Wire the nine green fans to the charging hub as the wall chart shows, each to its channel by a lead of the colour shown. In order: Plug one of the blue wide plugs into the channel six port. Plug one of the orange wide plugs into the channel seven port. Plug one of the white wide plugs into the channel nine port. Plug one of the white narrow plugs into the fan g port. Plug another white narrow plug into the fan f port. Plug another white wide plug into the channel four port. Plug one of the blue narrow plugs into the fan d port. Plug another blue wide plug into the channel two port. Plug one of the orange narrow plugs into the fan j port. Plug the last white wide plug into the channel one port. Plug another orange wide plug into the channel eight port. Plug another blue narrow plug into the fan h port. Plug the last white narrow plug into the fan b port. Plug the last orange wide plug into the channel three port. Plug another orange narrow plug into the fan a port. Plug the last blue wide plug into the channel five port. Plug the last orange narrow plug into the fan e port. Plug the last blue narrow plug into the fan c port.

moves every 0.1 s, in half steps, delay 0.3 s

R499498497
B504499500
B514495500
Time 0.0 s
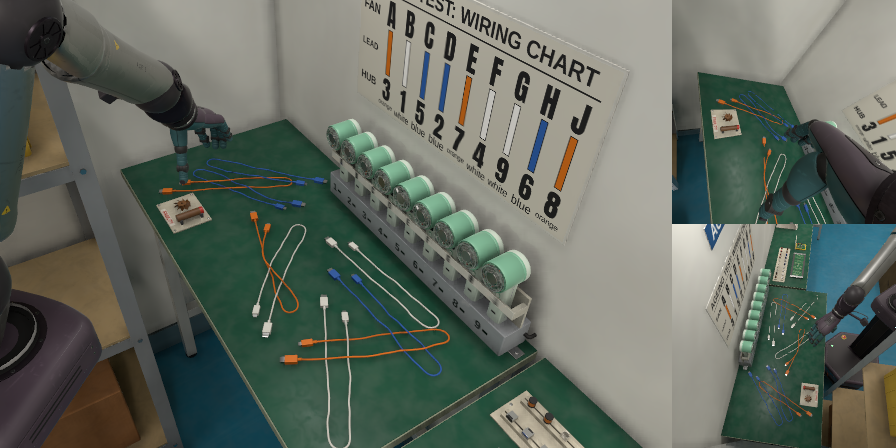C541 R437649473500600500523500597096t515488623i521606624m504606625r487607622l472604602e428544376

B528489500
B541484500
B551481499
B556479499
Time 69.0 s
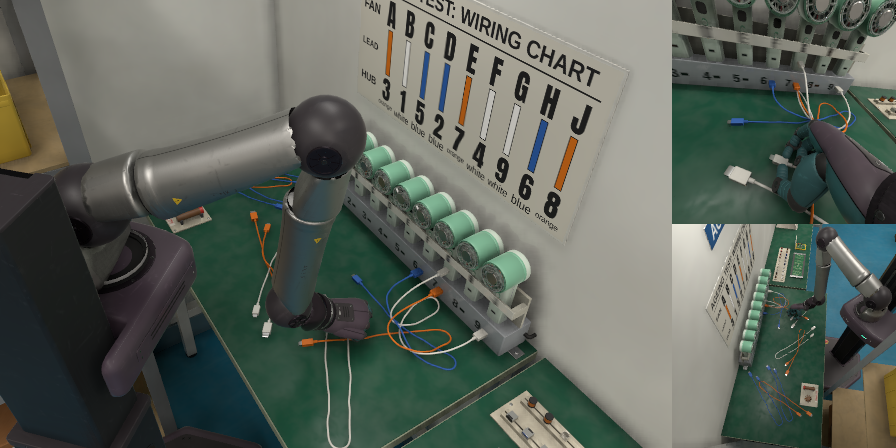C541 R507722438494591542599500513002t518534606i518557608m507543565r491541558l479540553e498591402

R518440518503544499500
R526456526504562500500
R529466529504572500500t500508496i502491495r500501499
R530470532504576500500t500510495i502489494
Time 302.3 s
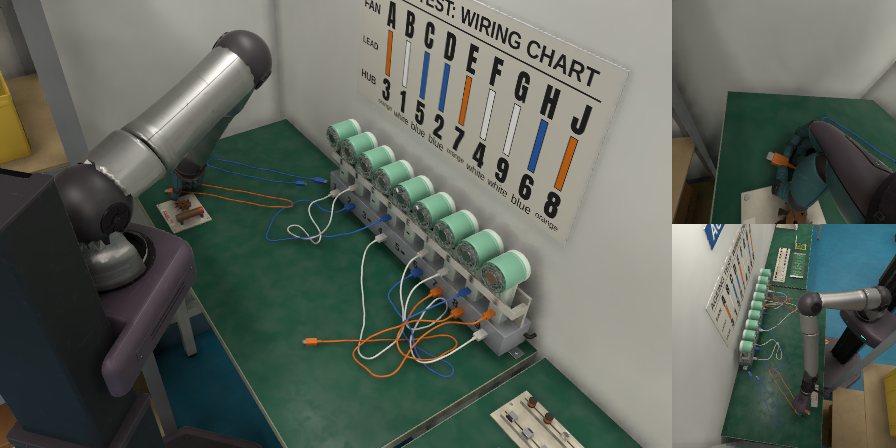C541 R401722539466594500499500600004t518532606i518560608m506544574r490540565l479539559e462603478

Rt500507496i502491495m500500497r500500497l500500498
Rt500509495i502490494m500500497r500500497l500500498
Rt500508496m500500497l500501498
Rt500509496m500500497r500501497l500501498
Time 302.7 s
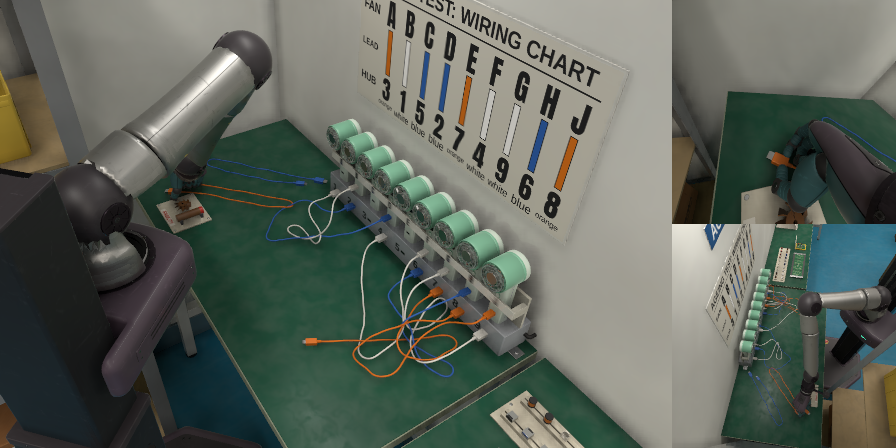C541 R401722539466594500499500600004t518533606i518560608m506544570r490540562l479540556e462603478

R501492498t501511494i503487492m500500497l500501498
R501480498t501513493i503486491m500500497l500501498
R503460497i502487492m500501498r499501498
R507436494499504502500t500507496i499491494m500501498l500501499e499444482
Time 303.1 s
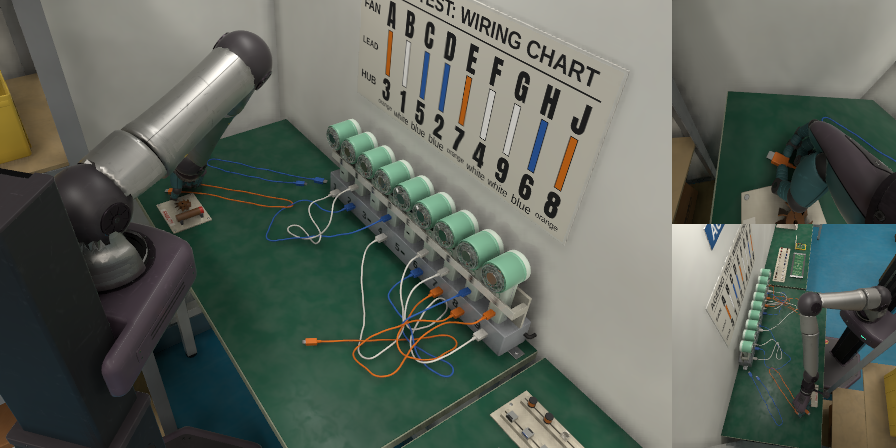C541 R401722539466594500499500600004t518533606i518560608m506544566r490540559l479541553e462603478

R525432486501518503500t500505498i499493496m500501499e509438471
R554446474500538504500r500502499e523448464
R579466461501556507500t500505497
R594480454501568509500
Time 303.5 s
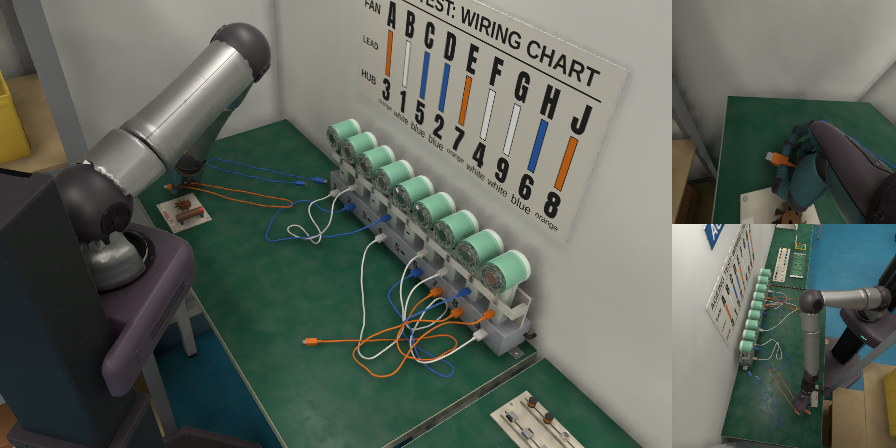C541 R402717539466594500500500600004t518533606i520560608m506545563r490542556l478542551e461598477

R599486452501572507500t500506497i502492496
R600488450503572508500t500508496i502490495
R600488450504572506500t500509495i502488493
R600488450504572506500t501511494i502487492e538502464
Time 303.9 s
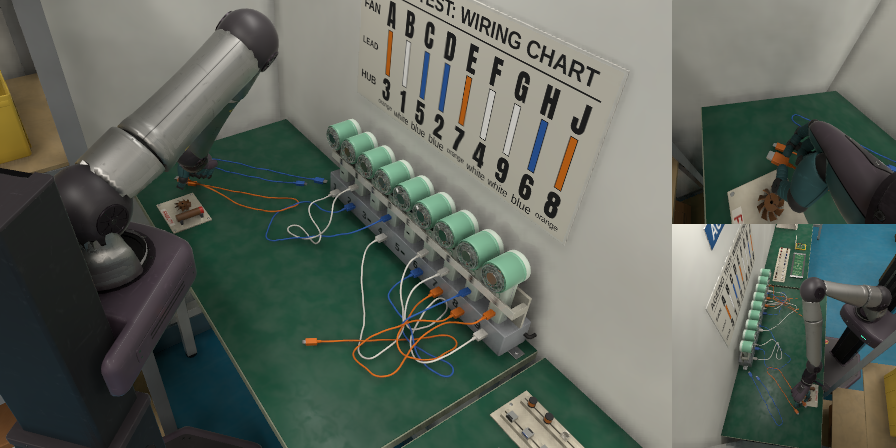C541 R412710534464593510526500597005t518533606i518560608m506545562r490543555l478542551e467591470

R599490452504574506500t501513493i503485491
R599490452507574505500t501515492i503484490
R599490454507574505500
R599490454507572503500
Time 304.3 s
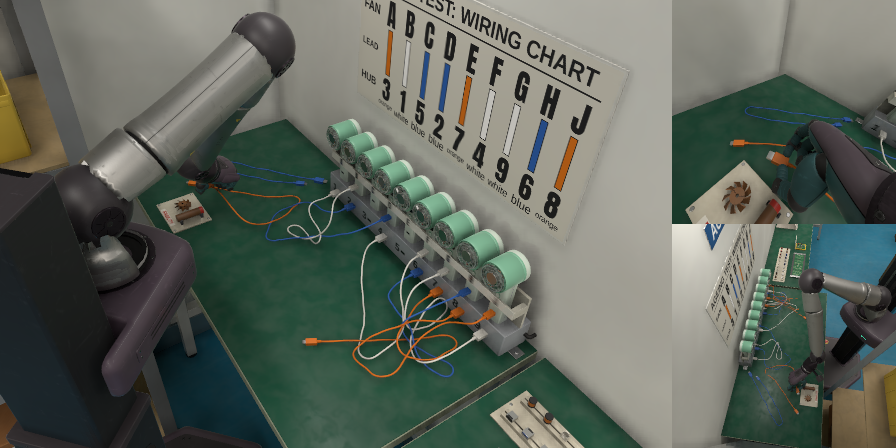C541 R428708527467591526562500578005t518533606i518560608m506545562r490543555l478542551e473590464

R597490453507572503500e525510476
R597490453507574503500e525512476
R597490453508574501500e524512477
R597490453506574500500e522512479
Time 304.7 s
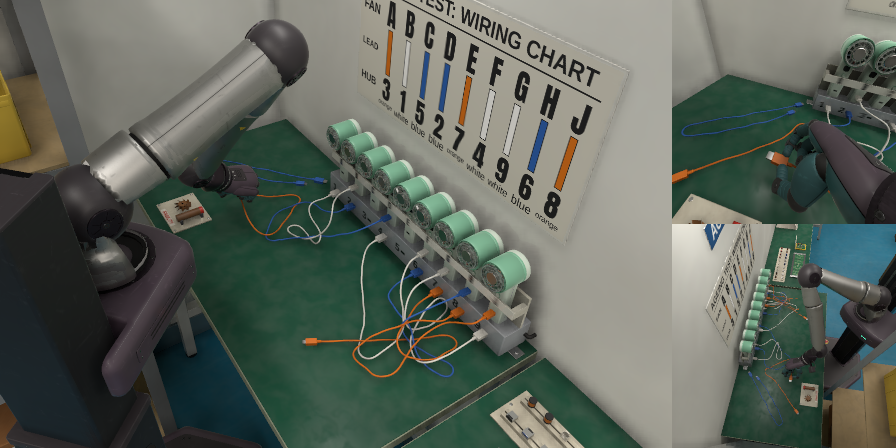C541 R445706520478589541589500546004t518533606i519560608m506545562r490543555l478542551e478591459

R597490453507572499500
R596490455507572499500
R596490455508574497500
R595490457508574497500
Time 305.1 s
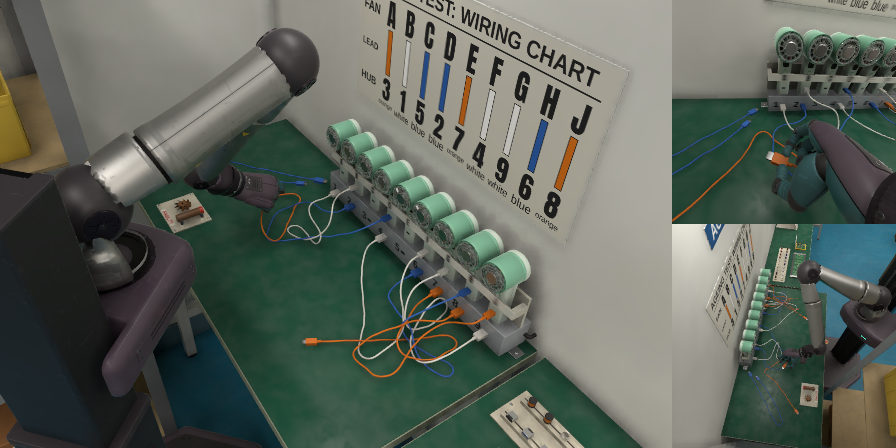C541 R462704513496587550600500507004t518533606i519560608m506545562r490543555l478542551e483593454

R596490455508574497500e519514480
R596490455508572497500t501513493i502486491e521516476
R595494457506572496500t500508495i501490494e522522477
R594500460507570494500t500505497i501493496
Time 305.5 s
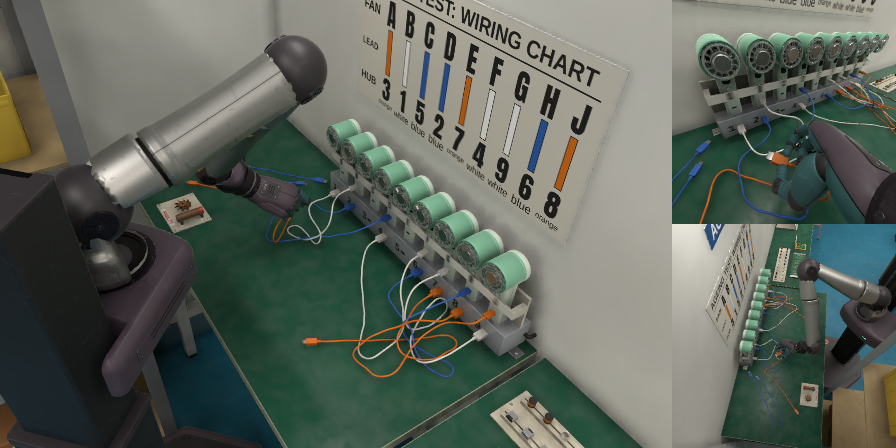C541 R478703506518584551594500466004t518533606i519560608m506545562r490543555l478542551e485594451

R587516471505562493500
R575536481502550494500
R557554493502534496500
R538562502501520498500
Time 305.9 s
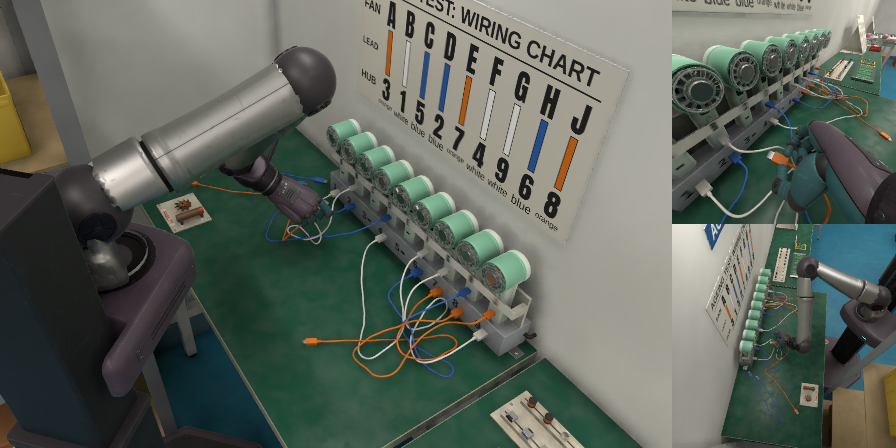C541 R495702499539582542573501432005t518533606i518560608m506545562r490543555l478542551e489597447

R524562510
R517558511t500507497i501491496
R511544509
R504526506
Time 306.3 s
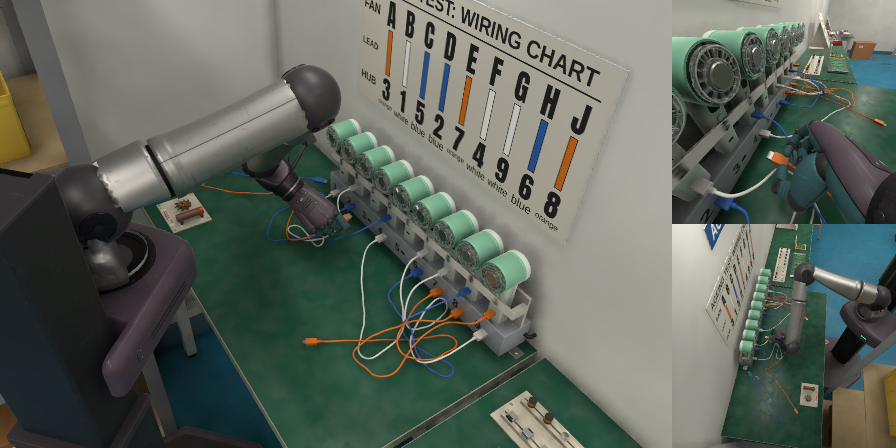C541 R506709496550580533555500417005t518533606i519560608m506545562r490543555l478542551e490605449

hold
hold
hold
hold
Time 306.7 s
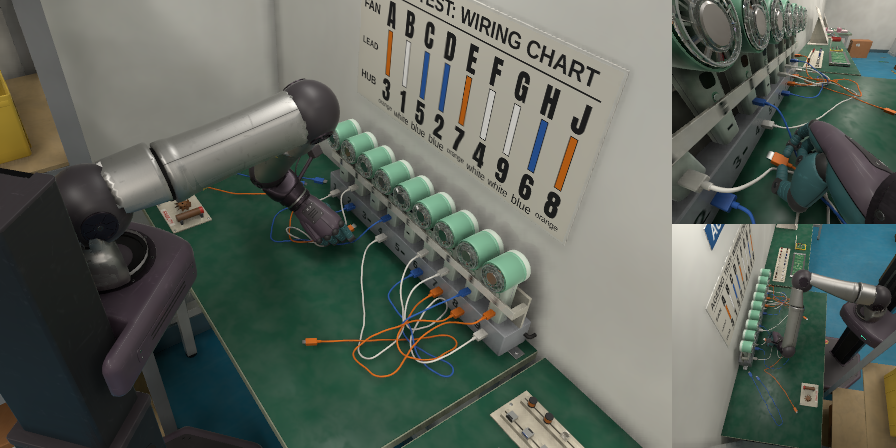C541 R509717498551580532554500416005t518533606i518560608m506545562r490543555l478542551e490612452

hold
hold
hold
hold
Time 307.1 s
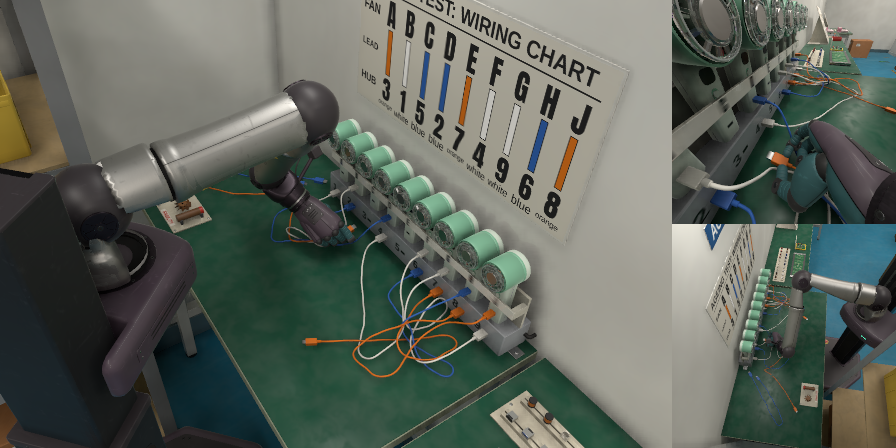C541 R509717498551580532554500416005t518533606i518560608m506545562r490543555l478542551e490612452

hold
hold
hold
hold
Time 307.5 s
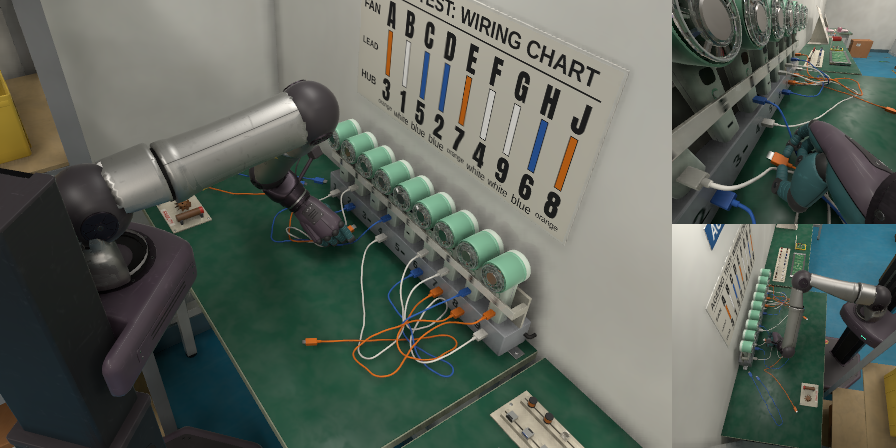C541 R509717498550580532554500416005t518533606i518560608m506545562r490543555l478542551e490612452

hold
R499500497
hold
hold
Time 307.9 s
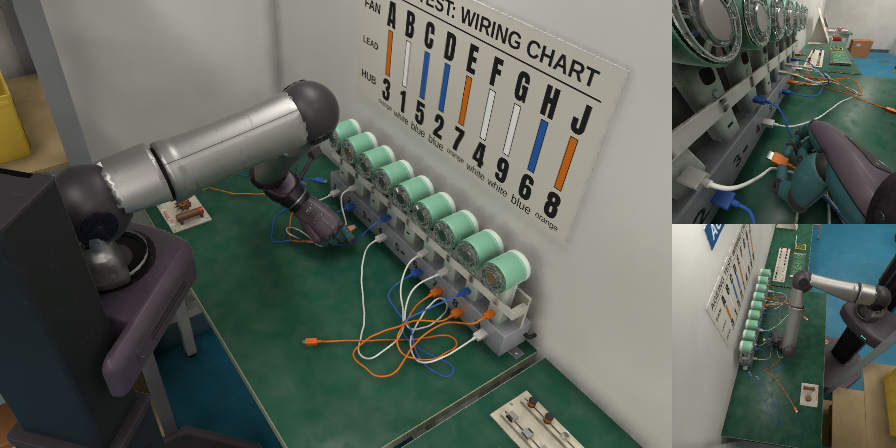C541 R509717498550580532554500416005t518533606i518560608m506545562r490543555l478542551e490612452

hold
hold
hold
hold
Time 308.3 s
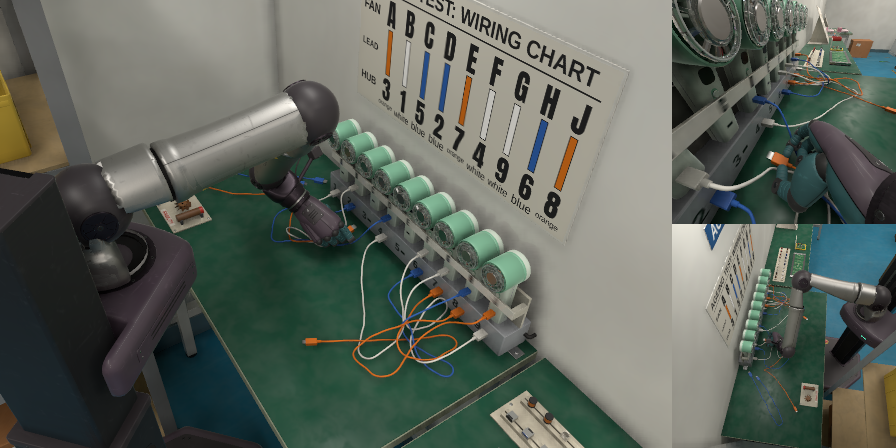C541 R509718498551580532554500416005t518533606i518560608m506545562r490543555l478542551e490612452

hold
hold
hold
hold
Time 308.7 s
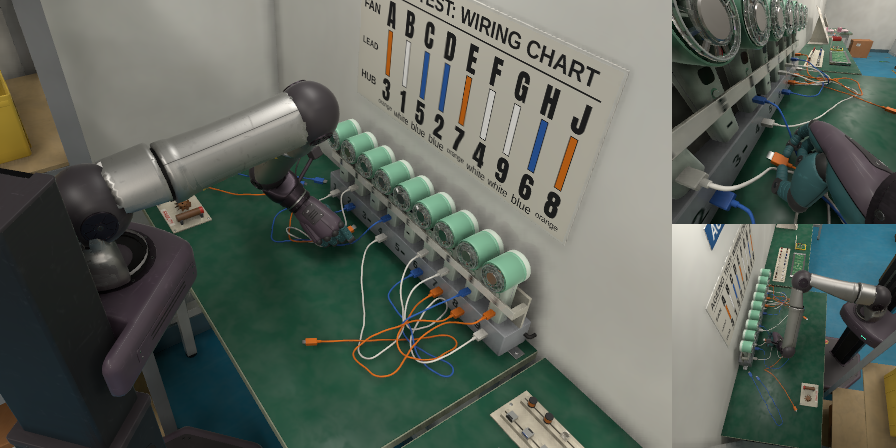C541 R509718498550580532554500416005t518533606i518560608m506545562r490543555l478542551e490612452

hold
hold
hold
hold
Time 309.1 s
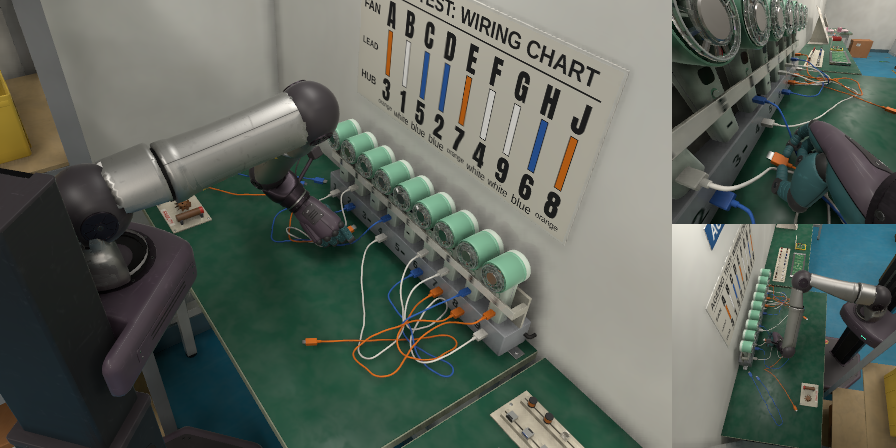C541 R509718498550580532554500416005t518533606i518560608m506545562r490543555l478542551e490612452

hold
hold
hold
hold
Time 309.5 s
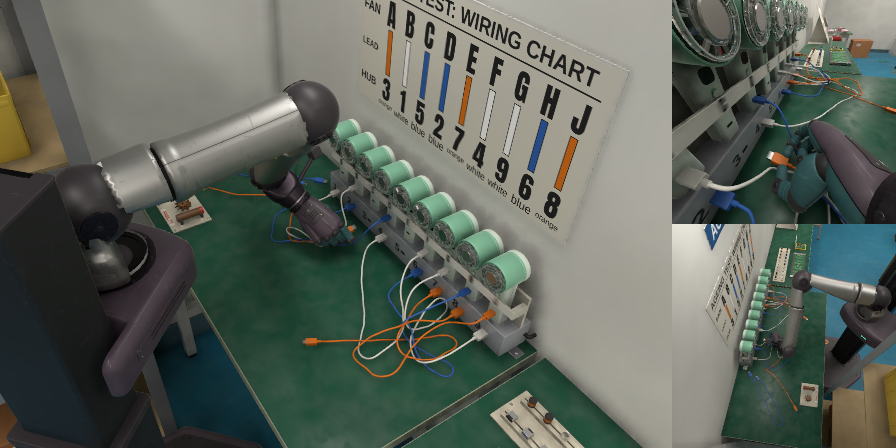C541 R509718498550580532554500416005t518533606i518560608m506545562r490543555l478542551e490612452

hold
hold
hold
hold
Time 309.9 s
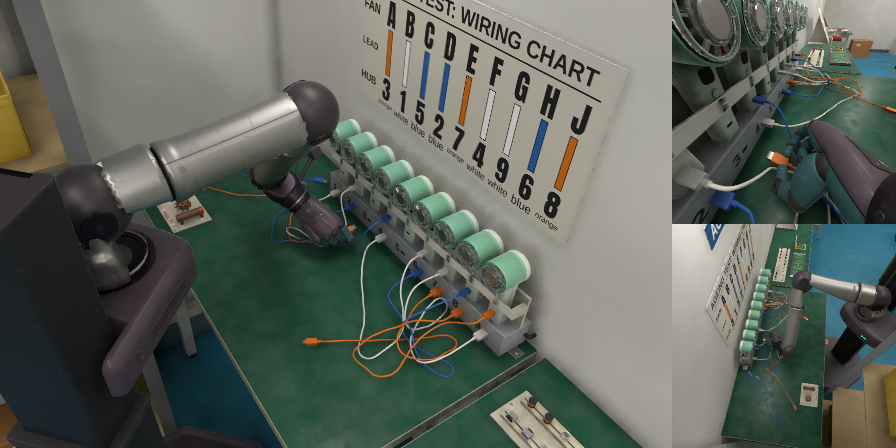C541 R509718498550580532554500416005t518533606i518560608m506545562r490543555l478542551e490612452

hold
hold
hold
hold
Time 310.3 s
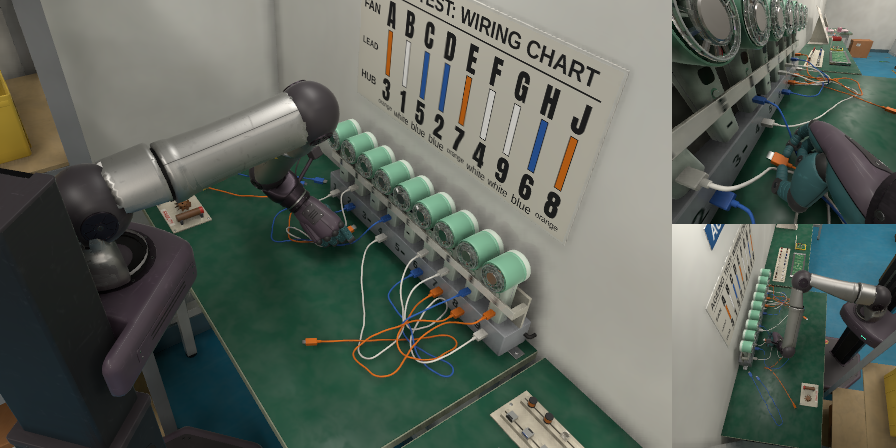C541 R509718498550580532554500416005t518533606i518560608m506545562r490543555l478542551e490612452

hold
hold
hold
hold
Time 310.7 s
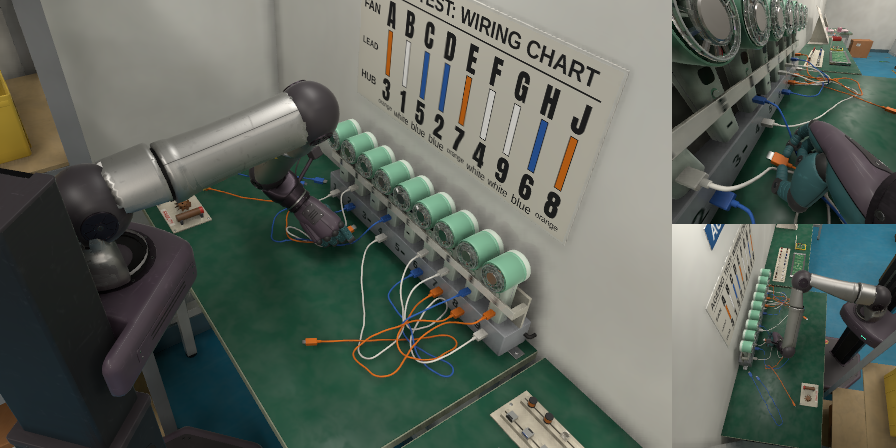C541 R509718498550580532554500416005t518533606i518560608m506545562r490543555l478542551e490612452

hold
hold
hold
hold
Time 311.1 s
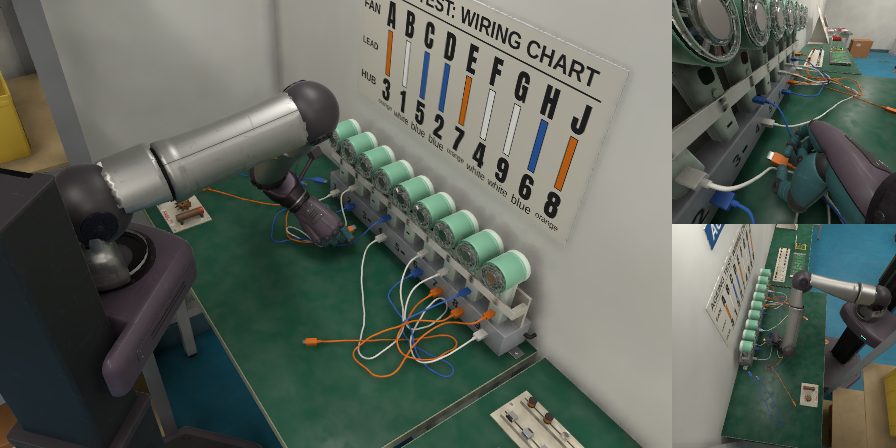C541 R509718498550580532554500416005t518533606i518560608m506545562r490543555l478542551e490612452

hold
hold
hold
R512500507498500499500
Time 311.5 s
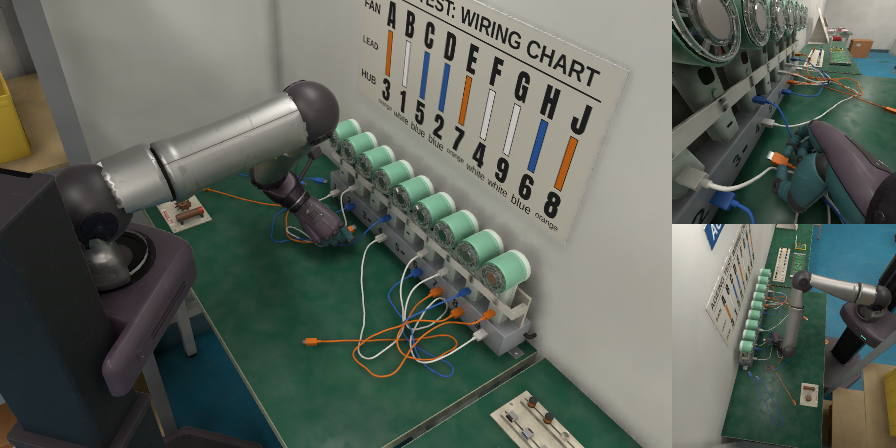C541 R509718498550580532554500416005t518533606i518560608m506545562r490543555l478542551e490612452

R524500516
R534500522497498497500
R535500525497498497500
R530498521
